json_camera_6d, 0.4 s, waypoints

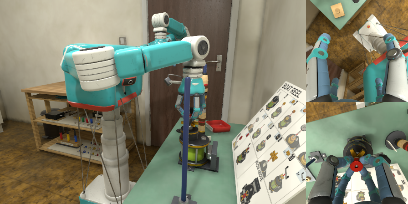R 124 44 593, 1 96 26, 98 -6 19, 20, tips 0 -18 122, 17 0 123, 0 15 122, -16 0 123. L 41 -199 948, 2 96 27, -33 26 -91, 126, tips 0 73 123, 73 0 123, 0 -73 123, -73 0 123. Base. Camera 372, -2 -96 -27
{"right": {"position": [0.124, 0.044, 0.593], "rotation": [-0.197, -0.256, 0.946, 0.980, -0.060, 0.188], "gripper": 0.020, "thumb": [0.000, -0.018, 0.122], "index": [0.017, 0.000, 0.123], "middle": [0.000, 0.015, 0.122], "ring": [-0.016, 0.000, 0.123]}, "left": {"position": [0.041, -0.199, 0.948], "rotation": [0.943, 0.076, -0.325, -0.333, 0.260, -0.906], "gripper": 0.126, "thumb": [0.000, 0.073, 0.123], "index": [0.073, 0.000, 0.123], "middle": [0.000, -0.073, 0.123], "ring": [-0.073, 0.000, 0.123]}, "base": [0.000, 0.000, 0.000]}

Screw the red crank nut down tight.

{"right": {"position": [0.122, 0.044, 0.593], "rotation": [0.689, -0.198, 0.697, 0.725, 0.171, -0.668], "gripper": 0.006, "thumb": [0.000, -0.004, 0.115], "index": [-0.006, 0.000, 0.110], "middle": [0.000, -0.005, 0.110], "ring": [0.006, 0.000, 0.110]}, "left": {"position": [0.040, -0.199, 0.948], "rotation": [0.943, 0.074, -0.325, -0.333, 0.260, -0.906], "gripper": 0.126, "thumb": [0.000, 0.073, 0.123], "index": [0.073, 0.000, 0.123], "middle": [0.000, -0.073, 0.123], "ring": [-0.073, 0.000, 0.123]}, "base": [0.000, 0.000, 0.000]}
